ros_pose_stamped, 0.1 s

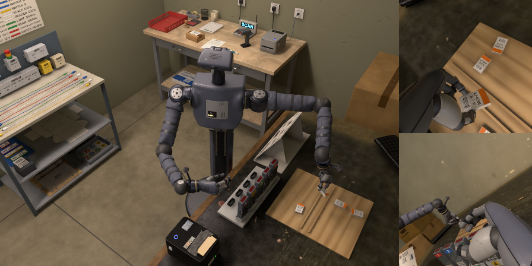R 497 93 1104, -74 66 -10, 64 74 20, 28, tips 15 25 124, 23 68 126, 6 68 125, -10 41 66, -21 39 59. L 395 587 983, 38 -21 -90, 61 -68 41, 18, tips 15 -25 124, 16 -70 125, 7 -45 63, -10 -43 56, -22 -42 51. Base. Camera 1592 205 2362, -74 -16 -66, -17 98 -4
right_pose: {position: {x: 0.4972, y: 0.0929, z: 1.1039}, orientation: {x: -0.194, y: -0.715, z: -0.300, w: 0.600}}
right_gripper: {position: 0.0281}
right_thumb: {thumb_x: 0.0151, thumb_y: 0.0249, thumb_z: 0.1242}
right_index: {index_x: 0.0234, index_y: 0.0677, index_z: 0.1257}
right_middle: {middle_x: 0.0062, middle_y: 0.0683, middle_z: 0.1255}
right_ring: {ring_x: -0.0099, ring_y: 0.0405, ring_z: 0.0660}
right_little: {little_x: -0.0209, little_y: 0.0390, little_z: 0.0594}
left_pose: {position: {x: 0.3954, y: 0.5867, z: 0.9834}, orientation: {x: 0.906, y: 0.361, z: 0.141, w: 0.170}}
left_gripper: {position: 0.0177}
left_thumb: {thumb_x: 0.0150, thumb_y: -0.0248, thumb_z: 0.1241}
left_index: {index_x: 0.0156, index_y: -0.0703, index_z: 0.1250}
left_middle: {middle_x: 0.0066, middle_y: -0.0446, middle_z: 0.0629}
left_ring: {ring_x: -0.0101, ring_y: -0.0431, ring_z: 0.0560}
left_little: {little_x: -0.0220, little_y: -0.0421, little_z: 0.0511}
base: {forward: 0.0000, left: 0.0000, turn_left: 0.000}

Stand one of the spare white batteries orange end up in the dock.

right_pose: {position: {x: 0.4972, y: 0.0928, z: 1.1039}, orientation: {x: -0.195, y: -0.715, z: -0.300, w: 0.600}}
right_gripper: {position: 0.0282}
right_thumb: {thumb_x: 0.0152, thumb_y: 0.0249, thumb_z: 0.1242}
right_index: {index_x: 0.0234, index_y: 0.0679, index_z: 0.1258}
right_middle: {middle_x: 0.0062, middle_y: 0.0685, middle_z: 0.1255}
right_ring: {ring_x: -0.0100, ring_y: 0.0402, ring_z: 0.0664}
right_little: {little_x: -0.0211, little_y: 0.0393, little_z: 0.0591}
left_pose: {position: {x: 0.4009, y: 0.5297, z: 1.0012}, orientation: {x: 0.906, y: 0.312, z: 0.133, w: 0.251}}
left_gripper: {position: 0.0027}
left_thumb: {thumb_x: 0.0162, thumb_y: -0.0402, thumb_z: 0.1202}
left_index: {index_x: 0.0173, index_y: -0.0556, index_z: 0.1211}
left_middle: {middle_x: 0.0066, middle_y: -0.0447, middle_z: 0.0628}
left_ring: {ring_x: -0.0102, ring_y: -0.0433, ring_z: 0.0558}
left_little: {little_x: -0.0217, little_y: -0.0421, little_z: 0.0512}
